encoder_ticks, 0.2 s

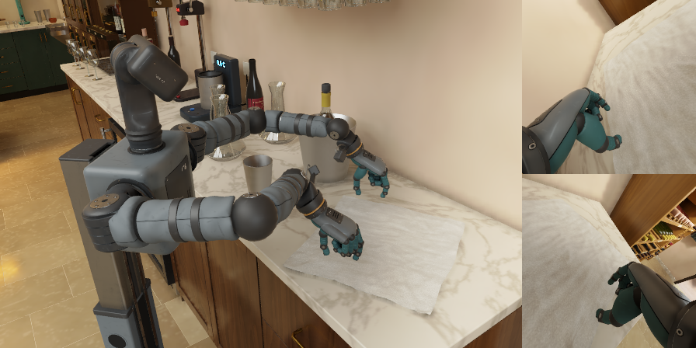R joints 98 3 -105 93 -121 78 -74, 466 86 64, 1 7 -100, 99 -13 0, 36, tips 15 12 124, 15 81 125, 6 44 74, -10 40 66, -22 39 60. L joints 78 68 -78 84 70 -57 15, 531 389 66, -2 12 -99, -100 4 3, 36, tips 15 -12 124, 15 -81 126, 6 -44 74, -10 -40 66, -22 -39 60. Torso joints 778. Camera 510 -784 716, -23 86 -45, 97 23 -6
3162,2081,856,3110,672,2941,1212,36,15,12,124,15,81,125,6,44,74,-10,40,66,-22,39,60,2934,2824,1158,3000,2844,1402,2215,36,15,-12,124,15,-81,126,6,-44,74,-10,-40,66,-22,-39,60,778

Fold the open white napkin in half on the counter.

3163,2063,854,3060,691,2969,1217,36,15,13,124,15,81,125,6,44,74,-10,40,65,-21,39,59,2943,2719,1186,2798,2956,1414,1996,35,15,-12,124,16,-81,125,6,-44,74,-10,-40,65,-21,-39,60,778
